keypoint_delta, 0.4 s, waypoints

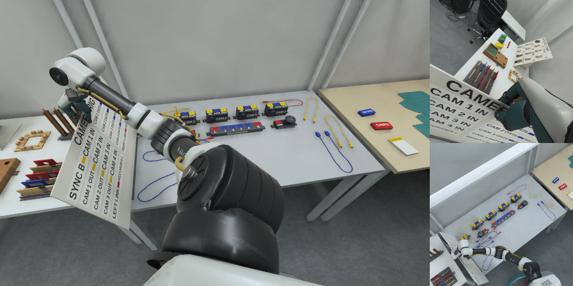R -447 441 495, 2 100 7, -100 2 -8, 0, tips 14 38 123, 23 48 125, 6 51 124, -10 43 56, -22 42 51. Base. Head -78 48. Camera 1514, 1 75 67, 100 -1 0

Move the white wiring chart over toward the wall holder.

R477505495505499501505500501t508536480i494478488m499484490r500500500l500500500 B500500500
